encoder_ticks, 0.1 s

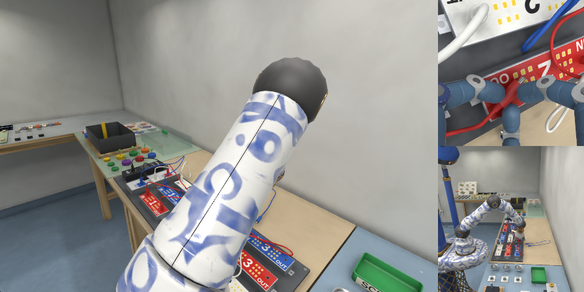R joints -2 43 23 104 22 36 -45, 464 270 40, -13 45 -88, 72 66 23, 15, tips 0 -15 133, 13 8 133, -13 8 133. Torso joints 573. Base. Camera 46 -135 538, 62 69 -37, 75 -66 1
2022,2539,2306,3230,2304,2458,1537,15,0,-15,133,13,8,133,-13,8,133,573,0,0,2048

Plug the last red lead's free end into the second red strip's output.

2022,2539,2306,3230,2304,2458,1537,0,0,-10,133,9,6,133,-9,5,133,573,0,0,2048
